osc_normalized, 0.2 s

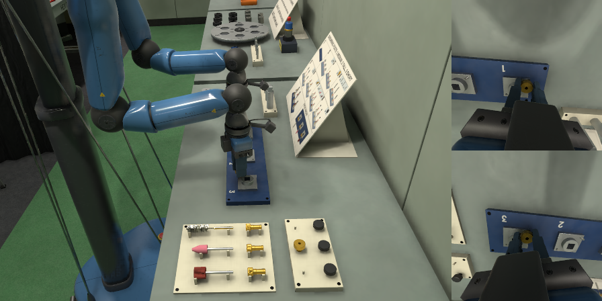R 347 -271 54, 0 0 -100, -3 100 0, 25. L 417 -21 52, 0 0 -100, 36 93 0, 25. Base. Camera 131 -1085 707, 18 80 -57, 97 -25 -5

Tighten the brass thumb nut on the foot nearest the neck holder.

[0.000, 0.000, 0.000, 0.000, 0.001, -0.004, 0.15, 0.000, 0.000, 0.000, 0.000, 0.000, 0.000, 0.15, 0.000, 0.000, 0.000]
